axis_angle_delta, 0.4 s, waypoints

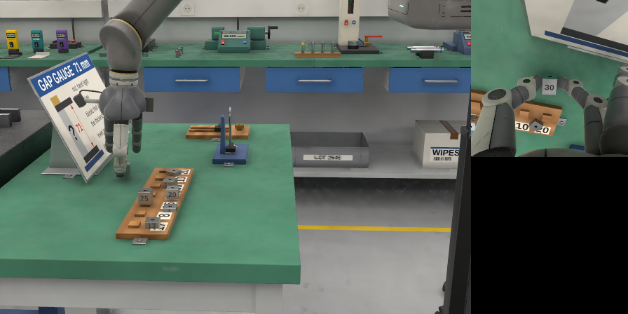R 755 89 886, 9 2 -100, 17 -99 -1, 19, tips 0 -22 176, 30 113 167, 0 20 178, -30 115 165. Base. Camera 441 1365 1298, 5 -95 -30, -100 -5 -1

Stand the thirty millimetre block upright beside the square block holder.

position: -3.4 1.2 2.2; rotation: -0.08 -0.99 -0.09 11.1; gripper: 0.4; thumb: 0.0 1.0 -0.3; index: 0.0 -0.5 0.4; middle: 0.0 -1.5 -0.5; ring: 0.0 -1.3 0.9
base: 0.0 0.0 0.0
